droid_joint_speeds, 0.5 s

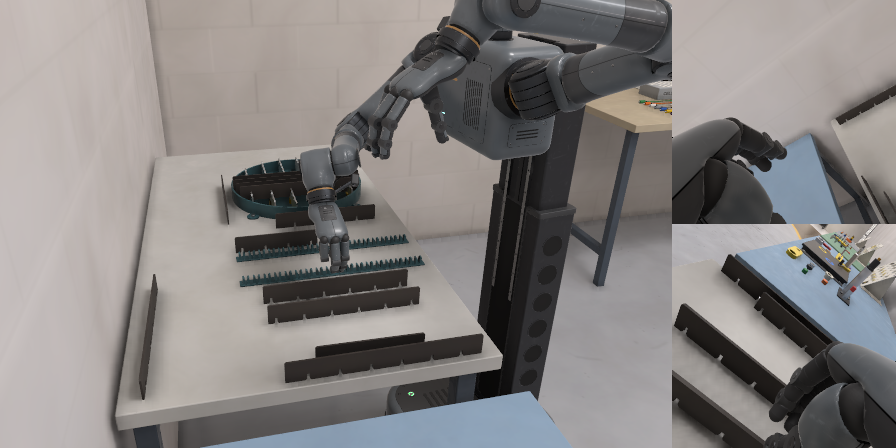R joints 42 21 -56 97 58 -64 -19, 483 119 83, 0 0 -100, 8 100 0, 10, tips 16 33 124, 25 60 124, 6 60 125, -13 40 66. L joints 69 126 -57 106 -68 64 -171, 469 415 454, 1 1 -100, -100 -9 -1, 96, tips 17 13 122, 29 -106 123, 6 -107 125, -18 -107 121. Torso joints 752. Base. Camera 850 1177 725, -29 -85 -44, -94 33 0

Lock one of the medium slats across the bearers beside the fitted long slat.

[-0.02, -0.02, -0.03, -0.05, -0.02, 0.04, -0.03, 0.89, 0.000, 0.000, 0.000, 0.000, 0.000, 0.000, 0.000, 0.000, 0.000, 0.000, 0.000, 0.000, 0.00, 0.00, 0.00, 0.00, 0.00, 0.00, 0.01, 0.00, 0.000, 0.000, 0.000, 0.000, 0.000, 0.000, 0.000, 0.000, 0.000, 0.000, 0.000, 0.000, 0.000, 0.000, 0.000, 0.000]
